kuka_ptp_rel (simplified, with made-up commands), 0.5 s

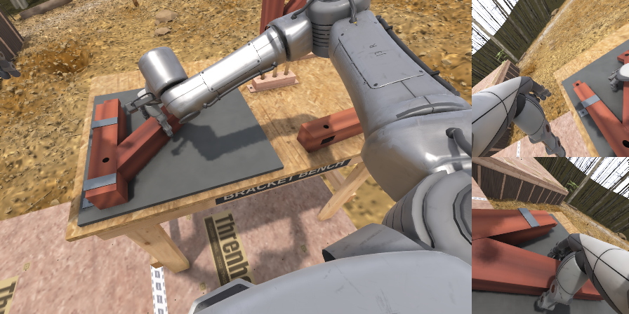R joints 90 44 -94 115 48 -61 86, 639 0 53, 0 -1 -100, 94 34 0, 80, tips 10 0 134, 25 96 137, 7 96 136, -12 107 131. L joints 71 67 -40 126 69 -97 68, 612 236 256, 0 0 -100, -100 0 0, 104, tips 9 10 133, 25 -112 135, 7 -113 135, -11 -113 131. Torso joints 678. Base. Head -23 52. Camera 125 -28 482, 57 -25 -79, -40 -92 0

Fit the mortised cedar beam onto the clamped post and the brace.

R: PTP_REL {A1 2.06, A2 2.54, A3 0.50, A4 0.95, A5 3.97, A6 4.71, A7 -8.39}
R: GRIP(95.9)
R: SET_thumb({thumb_x 0.0, thumb_y -1.1, thumb_z -0.2})
R: SET_index({index_x 0.0, index_y 2.3, index_z -0.5})
R: SET_middle({middle_x -0.1, middle_y 4.3, middle_z -0.7})
L: PTP_REL {A1 -0.05, A2 0.05, A3 0.03, A4 0.06, A5 0.00, A6 0.03, A7 0.02}
